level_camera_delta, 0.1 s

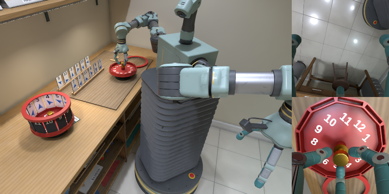R -149 633 1239, 1 100 0, -57 0 82, 35, tips 0 -26 146, 22 13 146, -22 13 147. L 328 419 295, 0 100 0, -43 0 90, 142, tips 0 82 147, 71 -41 147, -71 -41 147. Base. Camera 759, 2 61 79, 100 -3 0

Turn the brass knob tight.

R500500500499420501501t500501500i500500500m500500500 L500500500500500500500 B500500500
